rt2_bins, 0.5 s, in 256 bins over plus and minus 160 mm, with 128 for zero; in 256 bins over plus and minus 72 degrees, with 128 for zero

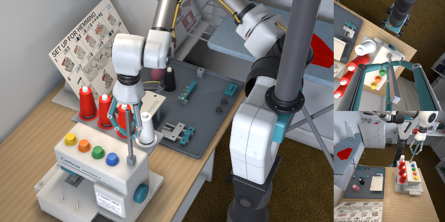R 363 55 1153, 2 5 -100, 2 100 5, 4, tips 0 -6 199, 10 4 199, -8 3 199. Base. Camera -166 853 2243, 32 -61 -72, -89 -46 0

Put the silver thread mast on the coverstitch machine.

0 128 128 130 128 128 128 241 128 122 129 142 132 132 115 133 132 128 128 128
